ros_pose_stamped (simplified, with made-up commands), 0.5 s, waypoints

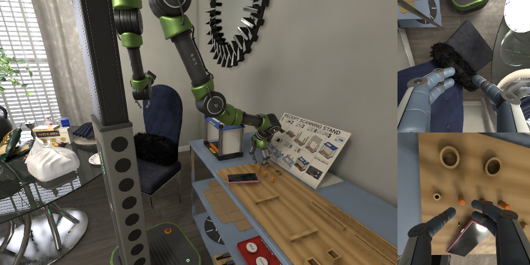R 531 -286 67, -1 -11 -99, -1 -99 11, 28, tips 0 -23 145, 12 22 147, -12 22 146. L 248 638 254, 0 0 -100, -93 37 0, 32, tips 0 25 145, 12 -25 146, -12 -25 147. Base. Camera -256 -867 582, 53 77 -34, 82 -57 -2
right_pose: {position: {x: 0.5313, y: -0.2864, z: 0.0668}, orientation: {x: 0.998, y: -0.004, z: -0.003, w: 0.056}}
right_gripper: {position: 0.0282}
right_thumb: {thumb_x: 0.0000, thumb_y: -0.0234, thumb_z: 0.1453}
right_index: {index_x: 0.0115, index_y: 0.0222, index_z: 0.1466}
right_middle: {middle_x: -0.0115, middle_y: 0.0216, middle_z: 0.1464}
left_pose: {position: {x: 0.2479, y: 0.6383, z: 0.2537}, orientation: {x: -0.562, y: 0.827, z: 0.001, w: 0.001}}
left_gripper: {position: 0.0325}
left_thumb: {thumb_x: 0.0000, thumb_y: 0.0250, thumb_z: 0.1452}
left_index: {index_x: 0.0115, index_y: -0.0245, index_z: 0.1464}
left_middle: {middle_x: -0.0115, middle_y: -0.0247, middle_z: 0.1467}
base: {forward: 0.0000, left: 0.0000, turn_left: 0.000}

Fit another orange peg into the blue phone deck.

right_pose: {position: {x: 0.5330, y: -0.2841, z: 0.0404}, orientation: {x: 0.998, y: -0.004, z: -0.002, w: 0.056}}
right_thumb: {thumb_x: 0.0000, thumb_y: -0.0235, thumb_z: 0.1453}
right_index: {index_x: 0.0115, index_y: 0.0227, index_z: 0.1468}
right_middle: {middle_x: -0.0115, middle_y: 0.0212, middle_z: 0.1465}
left_pose: {position: {x: 0.2481, y: 0.6383, z: 0.2537}, orientation: {x: -0.562, y: 0.827, z: 0.001, w: 0.001}}
left_gripper: {position: 0.0326}
left_thumb: {thumb_x: 0.0000, thumb_y: 0.0252, thumb_z: 0.1452}
left_index: {index_x: 0.0115, index_y: -0.0246, index_z: 0.1463}
left_middle: {middle_x: -0.0115, middle_y: -0.0253, middle_z: 0.1467}
base: {forward: 0.0002, left: 0.0000, turn_left: 0.000}
